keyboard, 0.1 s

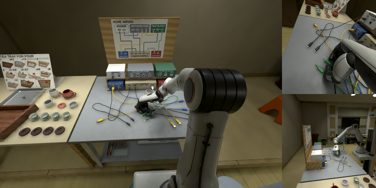R 21 654 500, -11 95 -28, -88 3 47, 9, tips 24 45 154, 25 88 156, 8 62 105, -14 57 94, -30 55 85. Base. Head -2 42. Camera 651, 0 67 74, 100 0 0

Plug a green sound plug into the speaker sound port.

> a1 f1 w2 e2
